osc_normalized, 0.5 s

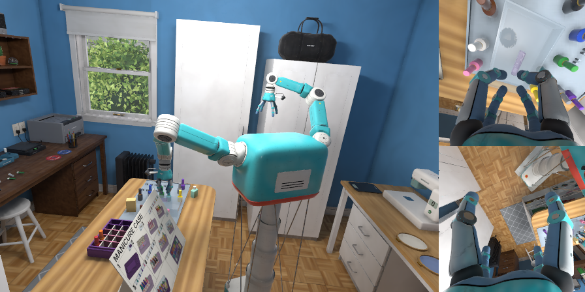R 394 -141 523, 0 0 -100, 0 100 0, 126, tips 0 -73 123, 72 0 123, 0 72 123, -72 0 123. L 232 536 134, -1 1 -100, 77 64 0, 28, tips 0 21 123, 20 0 123, 0 -21 123, -21 0 123. Base. Camera -978 747 824, 87 -37 -33, -36 -93 8

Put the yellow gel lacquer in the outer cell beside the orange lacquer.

[0.000, 0.000, 0.000, 0.000, 0.000, 0.000, -1.00, 0.000, 0.000, 0.000, 0.000, 0.000, 0.000, 0.000, 0.000, 0.000, 0.000, 0.000, 0.000, 0.347, -0.522, -0.063, -0.005, 0.003, -0.453, 0.55, 0.000, 0.000, 0.000, 0.000, 0.000, 0.000, 0.000, 0.000, 0.000, 0.000, 0.000, 0.000, 0.000, 0.000, 0.000]
